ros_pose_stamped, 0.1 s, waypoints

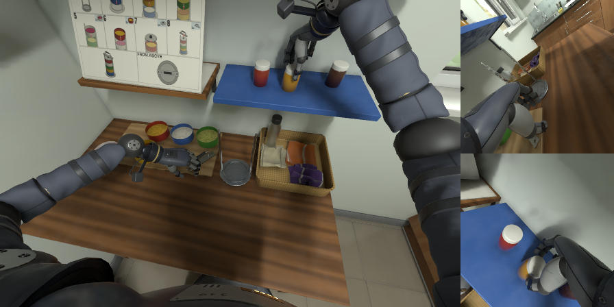R 670 -99 430, 0 0 -100, 98 22 0, 52, tips 15 13 124, 24 80 125, 6 81 125, -10 40 66, -21 39 60. L 458 218 113, 6 -17 -98, -29 94 -18, 40, tips 15 -20 125, 21 -75 125, 4 -75 125, -13 -75 122, -28 -77 109. Base. Head 8 52. Camera 125 11 698, 61 9 -79, 14 -99 0
right_pose: {position: {x: 0.6700, y: -0.0985, z: 0.4298}, orientation: {x: 0.626, y: 0.780, z: -0.002, w: 0.000}}
right_gripper: {position: 0.0522}
right_thumb: {thumb_x: 0.0151, thumb_y: 0.0133, thumb_z: 0.1241}
right_index: {index_x: 0.0236, index_y: 0.0803, index_z: 0.1252}
right_middle: {middle_x: 0.0060, middle_y: 0.0807, middle_z: 0.1252}
right_ring: {ring_x: -0.0100, ring_y: 0.0403, ring_z: 0.0659}
right_little: {little_x: -0.0215, little_y: 0.0392, little_z: 0.0599}
left_pose: {position: {x: 0.4579, y: 0.2185, z: 0.1128}, orientation: {x: -0.149, y: 0.985, z: -0.088, w: 0.015}}
left_gripper: {position: 0.0400}
left_thumb: {thumb_x: 0.0146, thumb_y: -0.0196, thumb_z: 0.1246}
left_index: {index_x: 0.0214, index_y: -0.0746, index_z: 0.1252}
left_middle: {middle_x: 0.0042, middle_y: -0.0748, middle_z: 0.1249}
left_ring: {ring_x: -0.0128, ring_y: -0.0750, ring_z: 0.1218}
left_little: {little_x: -0.0280, little_y: -0.0770, little_z: 0.1089}
base: {forward: 0.0000, left: 0.0000, turn_left: 0.000}
head: {pan: 0.140, tilt: 0.908}

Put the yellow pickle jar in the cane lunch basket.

right_pose: {position: {x: 0.6697, y: -0.0987, z: 0.4305}, orientation: {x: 0.628, y: 0.778, z: -0.002, w: 0.001}}
right_gripper: {position: 0.0423}
right_thumb: {thumb_x: 0.0151, thumb_y: 0.0173, thumb_z: 0.1241}
right_index: {index_x: 0.0236, index_y: 0.0753, index_z: 0.1252}
right_middle: {middle_x: 0.0060, middle_y: 0.0746, middle_z: 0.1252}
right_ring: {ring_x: -0.0096, ring_y: 0.0405, ring_z: 0.0656}
right_little: {little_x: -0.0212, little_y: 0.0392, little_z: 0.0599}
left_pose: {position: {x: 0.4581, y: 0.2179, z: 0.1124}, orientation: {x: -0.149, y: 0.985, z: -0.088, w: 0.015}}
left_gripper: {position: 0.0394}
left_thumb: {thumb_x: 0.0147, thumb_y: -0.0199, thumb_z: 0.1246}
left_index: {index_x: 0.0213, index_y: -0.0746, index_z: 0.1252}
left_middle: {middle_x: 0.0043, middle_y: -0.0749, middle_z: 0.1249}
left_ring: {ring_x: -0.0127, ring_y: -0.0751, ring_z: 0.1218}
left_little: {little_x: -0.0279, little_y: -0.0772, little_z: 0.1089}
head: {pan: 0.142, tilt: 0.908}
